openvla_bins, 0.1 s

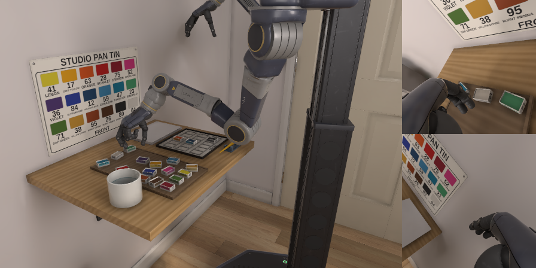R -1 -433 1303, 0 93 37, -98 -7 17, 96, tips 15 -12 123, 21 106 124, 4 106 125, -13 107 122, -28 104 102. L -237 32 1068, -1 93 37, 95 -10 28, 45, tips 15 -17 124, 23 -76 125, 6 -76 125, -10 -40 66, -21 -39 60. Base. Camera 495, 0 -93 -37

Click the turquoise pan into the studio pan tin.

128 128 128 128 128 128 255 128 128 128 128 128 128 128 128 128 128 128 128 128 128 128 112 132 120 128 117 125 119 128 128 128 128 128 128 128 128 128 128 128 128 128 128 128 128 128 128
